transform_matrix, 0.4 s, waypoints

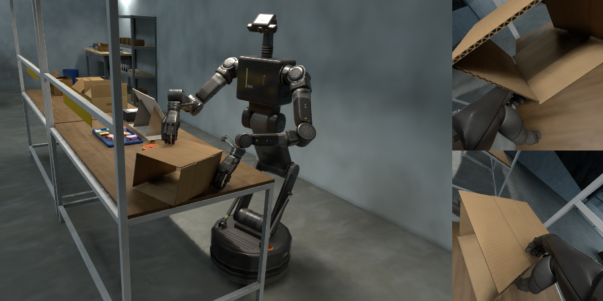R 602 -77 974, 8 5 -100, 81 58 9, 57, tips 15 13 125, 21 84 126, 4 86 125, -12 88 122, -27 87 110. L 509 156 802, -9 -14 -99, -100 1 9, 67, tips 15 -5 124, 23 -87 126, 4 -88 125, -13 -89 122, -27 -91 109. Base. Camera 1702 1142 1491, -73 -60 -32, -64 76 5
right matrix: -0.585 0.807 0.078 0.602 0.811 0.582 0.054 -0.077 -0.002 0.095 -0.995 0.974; gripper: 0.057; thumb: 0.015 0.013 0.125; index: 0.021 0.084 0.126; middle: 0.004 0.086 0.125; ring: -0.012 0.088 0.122; little: -0.027 0.087 0.110
left matrix: 0.006 -0.996 -0.085 0.509 -0.990 0.006 -0.140 0.156 0.140 0.085 -0.987 0.802; gripper: 0.067; thumb: 0.015 -0.005 0.124; index: 0.023 -0.087 0.126; middle: 0.004 -0.088 0.125; ring: -0.013 -0.089 0.122; little: -0.027 -0.091 0.109
base: 0.000 0.000 0.000

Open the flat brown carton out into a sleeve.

right matrix: -0.585 0.811 -0.029 0.601 0.811 0.584 -0.022 -0.019 -0.001 -0.036 -0.999 0.962; gripper: 0.068; thumb: 0.015 0.005 0.125; index: 0.021 0.089 0.126; middle: 0.004 0.089 0.125; ring: -0.012 0.089 0.122; little: -0.027 0.091 0.109
left matrix: 0.007 -0.996 -0.086 0.471 -0.990 0.005 -0.139 0.175 0.139 0.086 -0.987 0.832; gripper: 0.069; thumb: 0.015 -0.006 0.125; index: 0.022 -0.090 0.125; little: -0.027 -0.092 0.109
